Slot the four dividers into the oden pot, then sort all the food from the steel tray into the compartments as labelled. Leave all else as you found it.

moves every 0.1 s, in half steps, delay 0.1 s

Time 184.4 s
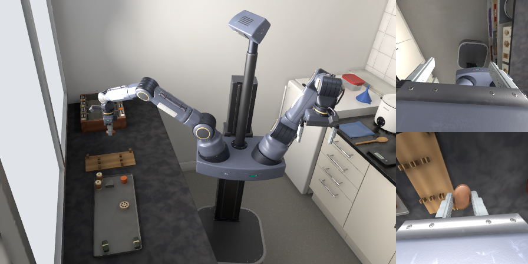C534 R385784661500600500489500599037e446696621 L620689517500600500400500501110e640658587

R474490617500512500500
R478492594500510500500
R486494561501506503500
R493494528501504503500
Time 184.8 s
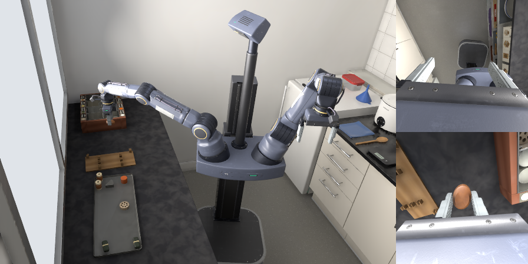C534 R380783680501600500496500600037e443710636 L620689517500600500400500501110e640658587

hold
hold
hold
hold
hold
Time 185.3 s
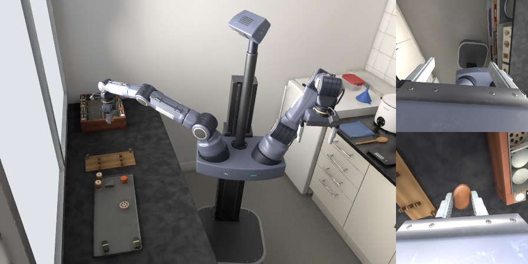C534 R380782681500600500497500600037e443711637 L620689517500600500400500501110e640658587

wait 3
R503498499 B498499500
B492497500
B482494500
B472492500
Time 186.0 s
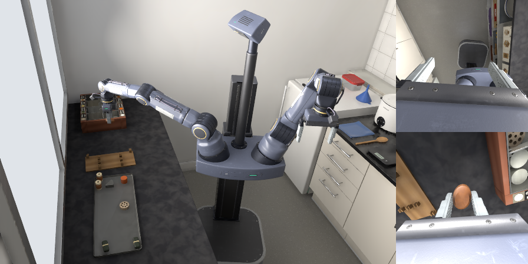C534 R379782684500600500497500600037e442710640 L619690519500600500400500501110e639658590

B463489500
B455486500
B449483500
B443482500
